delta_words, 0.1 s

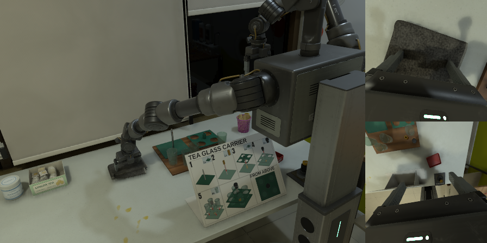R 319 423 1328, 0 100 0, 87 0 49, 110. L -355 879 1287, -22 90 36, 85 0 52, 110. Base. Camera 913, -3 44 90, 100 7 0

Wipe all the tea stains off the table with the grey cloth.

R right 0 tipaway 0 L down 6 B500500500
